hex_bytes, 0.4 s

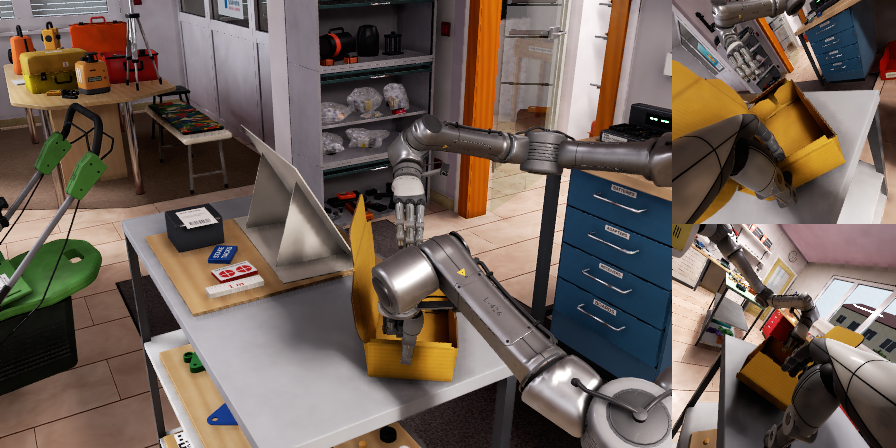R 155 578 1249, -3 93 -35, -10 -36 -93, 86, tips 10 0 134, 25 103 136, 6 102 135, -11 102 131. L 107 641 932, 0 100 2, -4 2 -100, 1, tips 17 -37 122, 20 -59 122, 7 -49 66, -11 -47 59. Base. Camera 692, -1 39 92, 100 2 0

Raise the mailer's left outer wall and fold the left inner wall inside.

8177E184A7FD7F681C4208138468037FF7BE8057FF7B08008017C67FF800800800800800800FFF7FF82E80E7F77DD818800800800800800800800800800
